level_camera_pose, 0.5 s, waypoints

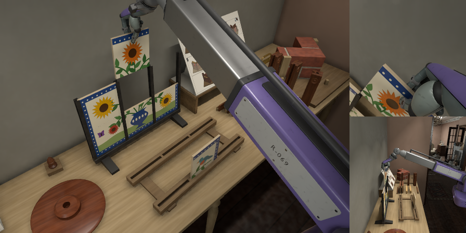R -146 414 847, -5 100 1, -75 -4 66, 3, tips 17 40 121, 23 60 122, 5 58 122, -8 29 70, -16 30 62. Base. Camera 904, 0 68 74, 100 0 0
R463604462495600501425496566003t500500500i500500500m500500500r500500500l500500500 B500500500

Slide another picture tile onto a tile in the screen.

R464607462495600501425496566000t503525487i498490497m500486493r500500497l501500502
